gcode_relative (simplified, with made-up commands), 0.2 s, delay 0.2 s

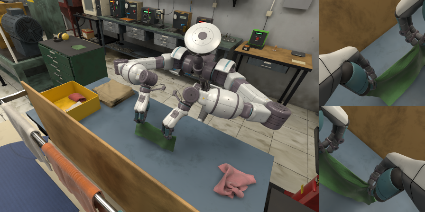R 757 -34 145, -2 0 -100, 97 23 -1, 0, tips 22 51 151, 29 73 154, 5 70 153. L 748 151 142, -2 0 -100, -99 11 2, 0, tips 23 -50 152, 31 -71 155, 5 -69 154. Base. Camera 1312 462 825, -65 -45 -61, -60 80 5

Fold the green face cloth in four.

T1 G91 G1 X-1.6 Y-0.6 Z-14.9 A0.2 B-0.5 C0.0 S0.0
T2 G91 G1 X-1.7 Y0.1 Z-15.2 A0.1 B-0.6 C0.0 S0.0
